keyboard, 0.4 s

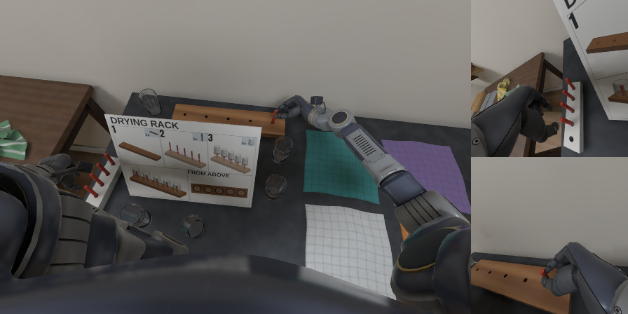R 155 631 484, -78 62 9, 13 2 99, 1, tips 15 33 124, 16 55 126, 6 44 68, -10 42 60, -22 41 55. L -453 574 203, -12 99 -10, 42 -4 -91, 14, tips 15 -27 124, 15 -68 126, 6 -44 74, -10 -40 66, -21 -39 60. Base. Head 6 64. Camera 725, 0 90 43, 100 0 0

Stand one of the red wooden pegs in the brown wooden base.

R> d1 f4 x1 L> x1
